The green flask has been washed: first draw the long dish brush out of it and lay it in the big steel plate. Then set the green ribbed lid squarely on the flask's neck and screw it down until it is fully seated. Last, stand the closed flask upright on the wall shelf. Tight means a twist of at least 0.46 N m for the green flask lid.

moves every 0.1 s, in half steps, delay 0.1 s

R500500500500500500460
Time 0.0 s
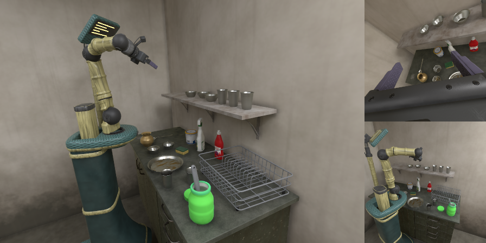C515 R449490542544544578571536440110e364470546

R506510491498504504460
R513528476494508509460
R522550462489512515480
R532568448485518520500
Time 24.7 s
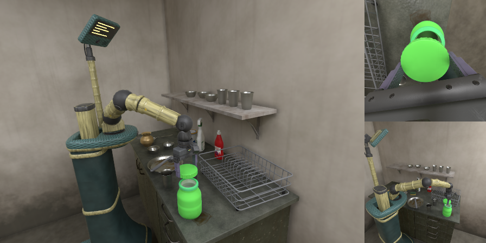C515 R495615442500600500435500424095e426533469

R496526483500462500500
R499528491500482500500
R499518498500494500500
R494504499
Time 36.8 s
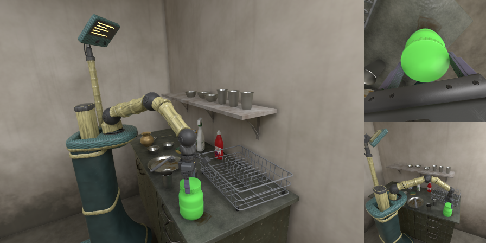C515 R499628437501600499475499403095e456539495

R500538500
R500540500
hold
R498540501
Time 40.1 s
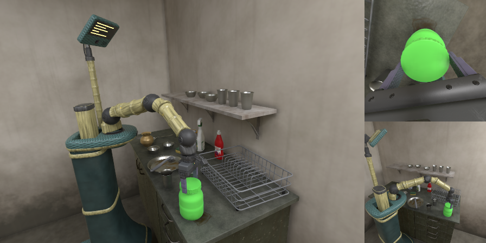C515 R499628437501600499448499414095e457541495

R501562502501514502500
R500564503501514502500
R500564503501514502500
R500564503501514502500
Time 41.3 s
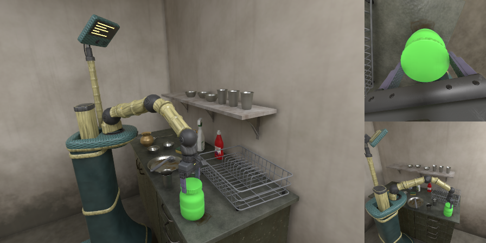C515 R500628436501600499439499421095e457542496

hold
R500500500500500500500
hold
hold
hold
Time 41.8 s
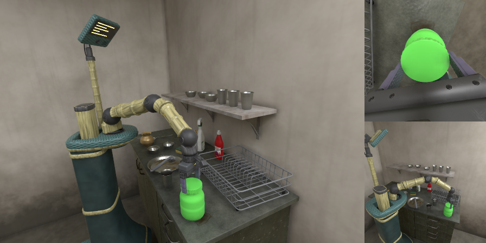C515 R500628436501600499439499421095e457541496

R500500500500500500514
hold
hold
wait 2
R500502500498500497500
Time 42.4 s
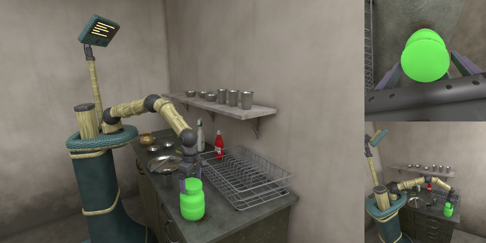C515 R500628436501600499439499421109e457541496

R500506500493502493500
R502508499487502485500
R502506499482502478500
R503502498477504475500
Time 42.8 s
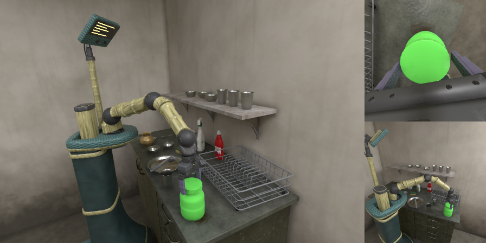C515 R501629436506600493438499421109e457537498

R503500498476504473500
R503500498477502475500
R502500496479502473500
R502500496479502473500
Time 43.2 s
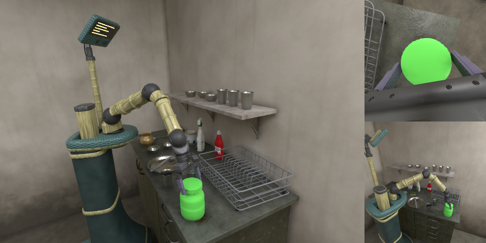C515 R501630435525594477436498423109e454526501

R499500496481504477500
R499498496483504480500
R502498496482502478500e418500416
R504494495481502477500
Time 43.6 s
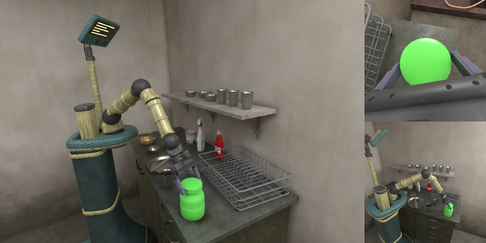C515 R501630435539584464434498425109e442520490

R506492498479502473500e420532414
R504494499478502472500e426544420
R503494498482502474500
R503496498484500477500
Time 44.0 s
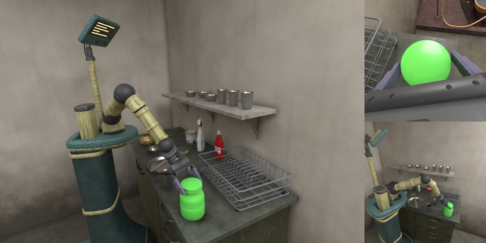C515 R502629434552570451433498426109e426525473

R504498499487500482500
R503500500492500489500
R500498500495500493500
hold
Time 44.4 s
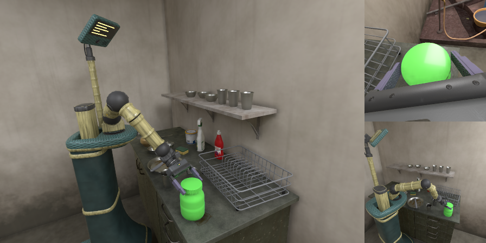C515 R502629434561557444433500426109e420533466

hold
R500502500500500500460
R500502500500500500460
R500500500500500500460
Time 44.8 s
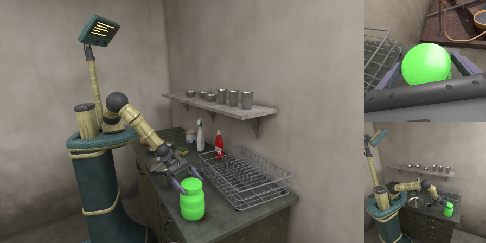C515 R502629434561556444433500426103e420533466

R500500500500500500490
R500500500500500500490
R500500500500500500490
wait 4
R496476505
R495448511
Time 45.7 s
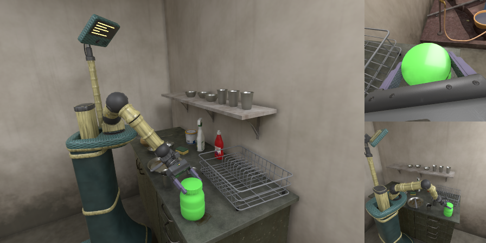C515 R502629434561556444433500426095e420533466

R493418522500498500500
R491404536501494502500
R492404552501488504500
R492418569502484506500
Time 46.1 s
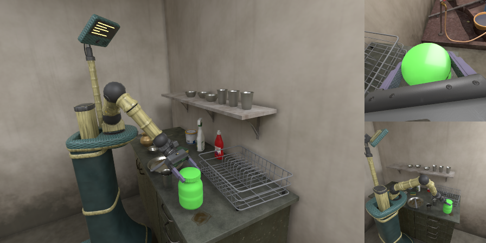C515 R501614438562557446434500425095e417519471

R495438587503478505500
R497454600503472505500
R497474607503468505500
R498488612503466505500
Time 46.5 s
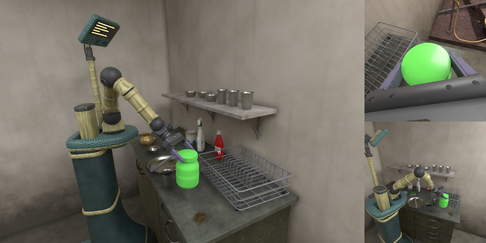C515 R500600456567561457447499415095e412503481

R499496616503464505500
R500498615501466502500
R499498616502466499500e502496506
R499500616503464498500e505500504
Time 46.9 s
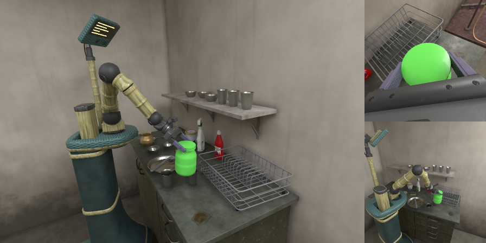C515 R499598480573564476469500405095e410499484

R497498614502466499500e508504501
R497500614500466497500e516506501
R497500614500468497500e522508504
R495502614500468497500e529510506
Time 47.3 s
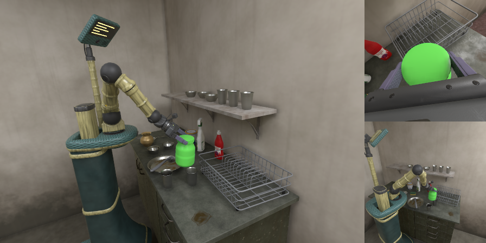C515 R499599508578562498497501400095e413500485

R493502615500470497500
R495502614500470497500
R493504612500472497500
R493504612500472497500
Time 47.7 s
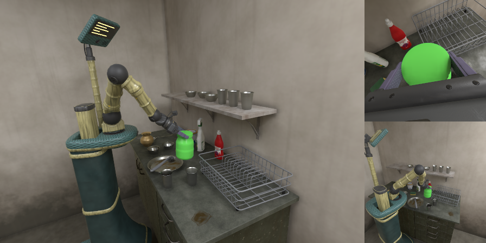C515 R498599530578561514517501401095e420502487

R491504612500472497500
R491506612500474497500
R491506612502474499500e557512543
R490508610500474500500
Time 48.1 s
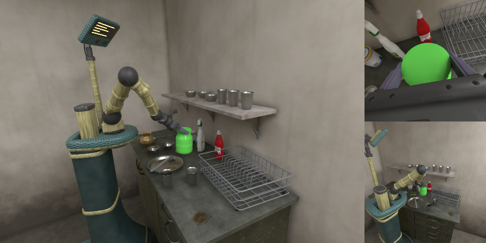C515 R497601557574559531539500408095e434506495

R488508609500476500500
R487508610502478499500
R485508611502478499500
R482508610500478500500
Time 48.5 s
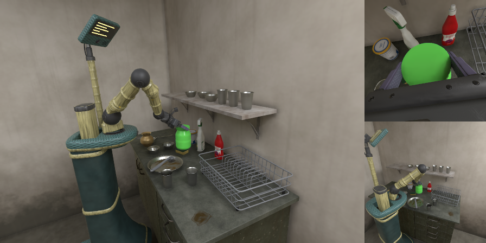C515 R494603581568559544555501416095e447510507

R483508608500480500500
R481508609502482499500e546520573
R478510608502482499500e543520578
R479510605502482499500e537520577
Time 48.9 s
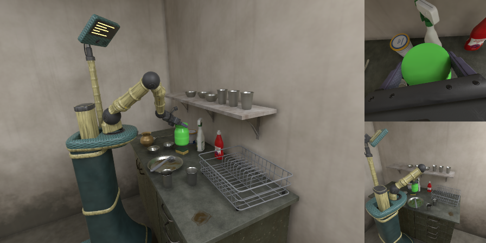C515 R491606605561559554566501425095e457514523

R477510607502482499500
R476510605502484499500
R475508603502486499500
R472510606500486500500
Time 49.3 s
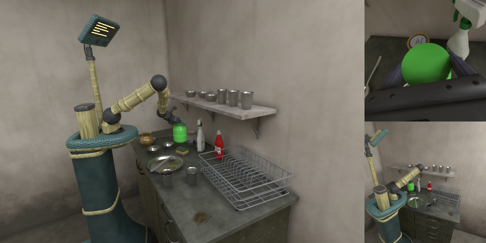C515 R487608625555558561574500433095e462518536

R472510606500486500500
R472510606500486500500e506520589
R473510604502488499500e502520589
R472510603502488499500
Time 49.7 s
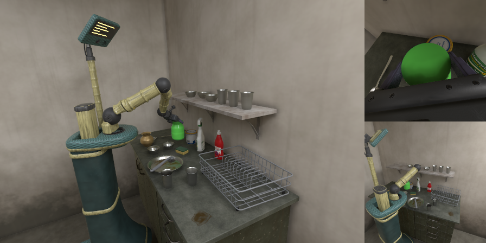C515 R481611651547557567581500442095e465524559

R475512603500488500500
R481512604500488500500
R492514603502490499500
R508516602
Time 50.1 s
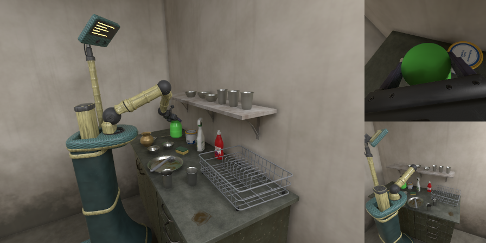C515 R476614674542557571586500449095e464530577

R535520591
R558524579500504500500
R580524558502510499500
R590522541502514499500
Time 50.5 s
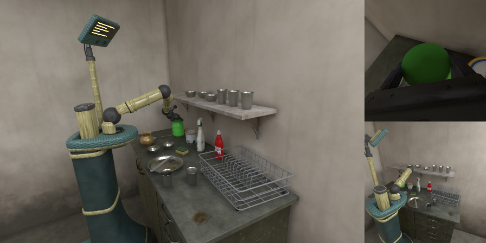C515 R483618692541557571586500450095e462537588

R584520529500514500500e487534541
R573518524500512500500e485528538
R558514520502508499500e487526531
R549514514502506499500e490526527
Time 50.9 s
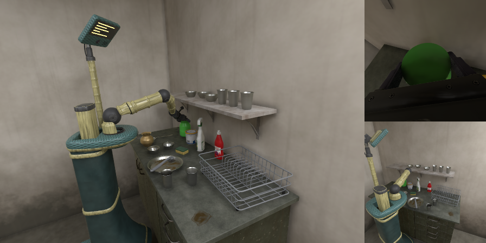C515 R500623700547556568582501442095e459545597

R542510512e492526523
R531508510500502500500e493520517
R516502506e497512510
hold
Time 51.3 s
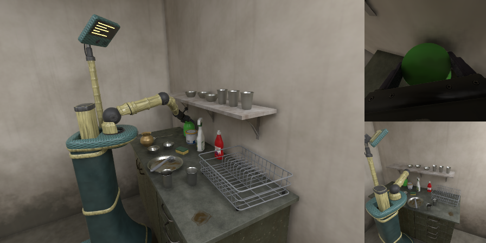C515 R509626703549556567580501440095e457551603

R500498497
R500498497
hold
hold
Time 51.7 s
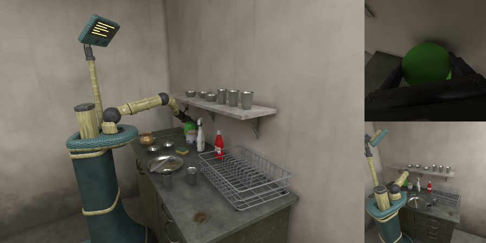C515 R510626704549556566580501440095e457551603

hold
R500504500
R500510500
R500512500
R503510500500502500500
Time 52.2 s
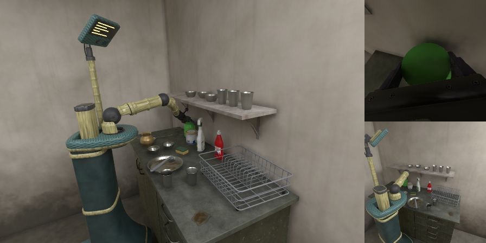C515 R510628704549556566580501440095e457553603

R504512499
R504516502500500500500
R507522503
R510526503
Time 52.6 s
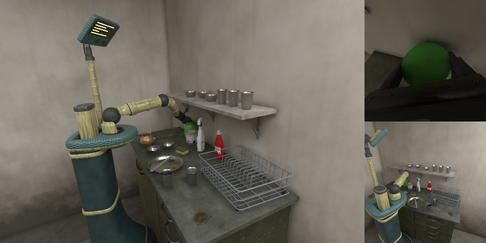C515 R510628704550555567580500440095e457555604

R511528502
hold
R510530500
hold
hold
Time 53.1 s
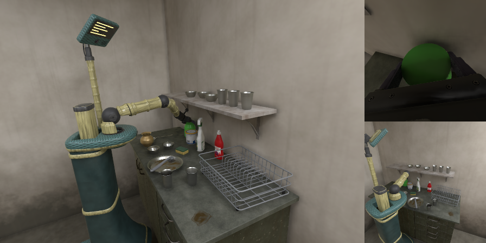C515 R511628704550554567580501440095e458556603

R513536501
R513540501
R516546501
R517550503
R518550502495504503500
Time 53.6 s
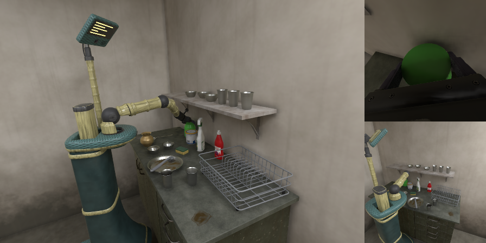C515 R511628704550554568580501440095e458557604

R518550502495508503500
R518552502495510503500
R518552502495510503500
R518552502495512503500
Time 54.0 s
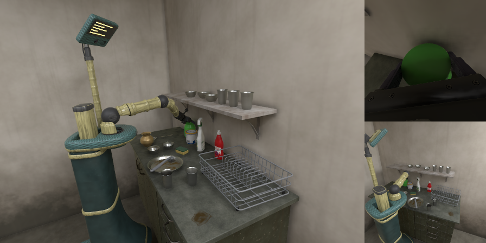C515 R511628704552554566578501438095e457557605

R518552502495512503500
R520552501495510503500
R522552499495510503500
R520552498493512505500
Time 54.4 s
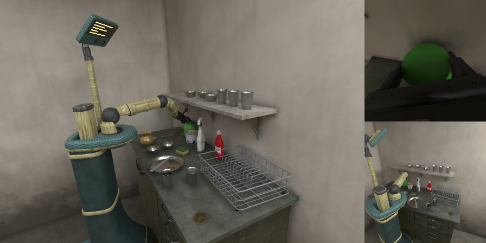C515 R511628705556553563574501433095e455557607

R520552498493512505500
R522552497492512503500
R521552495492512503500
R521552495493512505500
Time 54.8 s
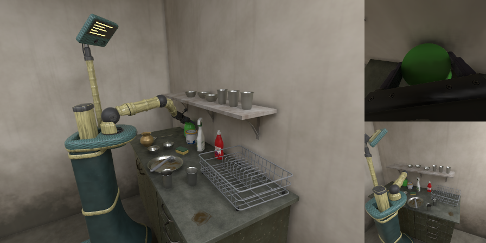C515 R511628705560553560570501429095e453557609

R523552494493512505500
R523552494493510505500
hold
R521552492493506505500
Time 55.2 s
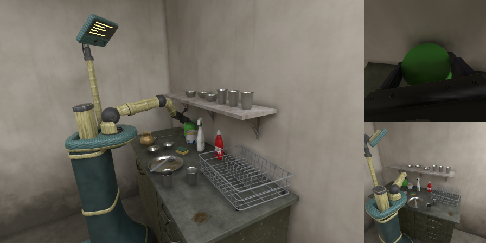C515 R511628705563553557567501425095e452557610

R521552492492508503500
hold
R521552492493506505500
R521552492493506505500
